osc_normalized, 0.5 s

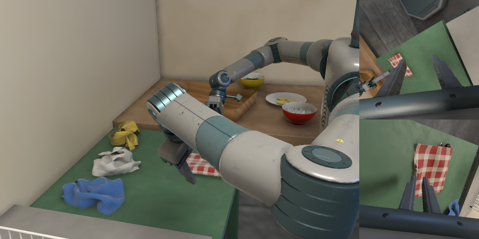R 504 -182 53, 1 67 -75, 0 75 67, 14. L 437 297 222, -7 -54 -84, 36 77 -52, 60. Base. Camera 241 1066 694, 27 -88 -39, -96 -28 -4

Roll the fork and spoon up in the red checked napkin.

[-0.001, 0.006, 0.095, -0.137, 0.011, 0.000, 0.78, 0.000, 0.000, 0.000, 0.000, 0.000, 0.000, 0.06, 0.000, 0.000, 0.000]
